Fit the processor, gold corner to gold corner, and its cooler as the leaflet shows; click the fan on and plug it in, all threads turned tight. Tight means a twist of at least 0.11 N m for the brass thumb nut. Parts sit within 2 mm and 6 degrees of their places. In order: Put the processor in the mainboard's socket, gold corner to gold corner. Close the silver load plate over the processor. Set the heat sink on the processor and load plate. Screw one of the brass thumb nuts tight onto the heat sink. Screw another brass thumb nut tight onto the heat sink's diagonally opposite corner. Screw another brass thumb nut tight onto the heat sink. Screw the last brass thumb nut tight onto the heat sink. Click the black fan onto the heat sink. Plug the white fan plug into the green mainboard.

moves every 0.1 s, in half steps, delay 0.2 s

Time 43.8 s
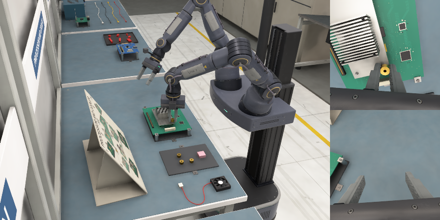C531 R469696658450577460437500578078e547594704 L510709578500600500598500482017e573612551

L503500500500612500500
L503500500500606500500
L501500498500566500500
hold
L501500498500504500500
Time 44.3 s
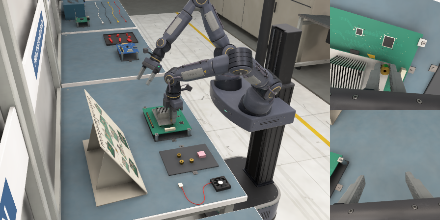C531 R469696658450577460437500578078e547594704 L510709578500600500535500406017e574618544

hold
hold
L501500498500500500510
L501500498500500500507
hold
L502500501
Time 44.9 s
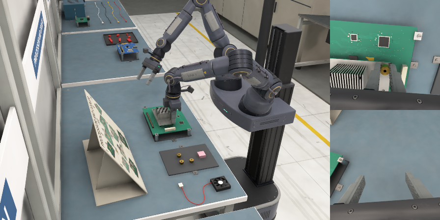C531 R469696658450577460437500578078e547594704 L510709578500600501526501403019e574619544

L503500503500492500500
L503498503500454500500
L502498501500412500500
L502498501500392500500
L503498500498392499500
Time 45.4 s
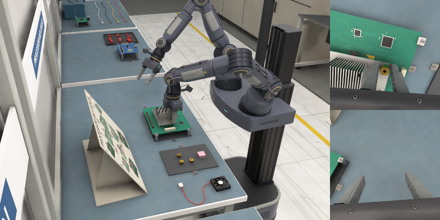C531 R469696658450577460437500578078e547594704 L510709578500600501549501413024e573618544

L503498500500390500500e497484521
L501498498500388500500
L501498498500392500500
L502498501500392500500
L502500501500390500500
